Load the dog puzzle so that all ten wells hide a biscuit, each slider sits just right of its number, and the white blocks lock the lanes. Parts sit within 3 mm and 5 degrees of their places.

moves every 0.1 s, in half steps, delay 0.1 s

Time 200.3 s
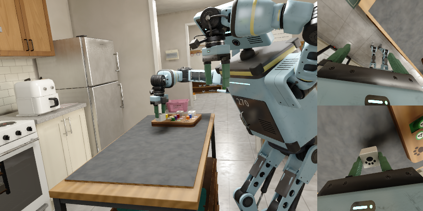C510 R498576600496600501574502567045e547522661 L552520455500600500475500597110e616481415

R522500612500548500500
R522500612500550503500
R522500612500550503500
R522500612499548501500
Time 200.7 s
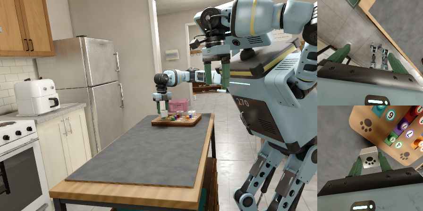C510 R503576624495600501594504535045e564526674 L552520455500600500475500597110e616481415

R522500612499548501500
R520500613499548501500
R520500613499550501500
R522502612499550501500e559516517
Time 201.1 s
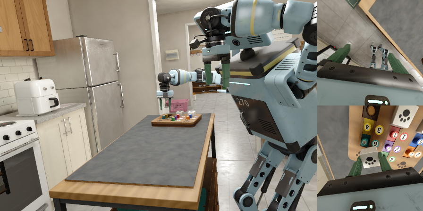C510 R508576648495600502600505499045e580528681 L552520455500600500475500597110e616481415

R520508607500548503500e552518513 Le501496501
R517520588500540503500
R510530561500528503500
R507538533500516500500
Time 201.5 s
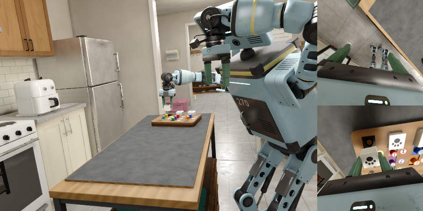C510 R512578669494600502594507468045e591531684 L552520455500600500475500597110e617480415

R501530510
R500518500
hold
hold
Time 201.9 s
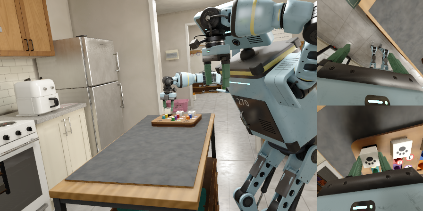C510 R513585675493600502591507458045e593532684 L552520455500600500475500597110e617480415

hold
hold
R499500499
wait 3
R501504499
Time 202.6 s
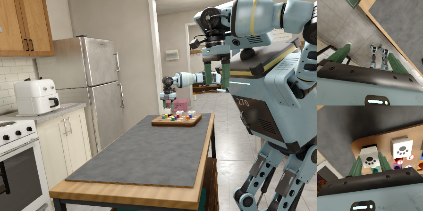C510 R513585675493600502591507458045e593532684 L552520455500600500475500597110e617480415

R503510500500498500500
R503514500
R500512500
R500508500
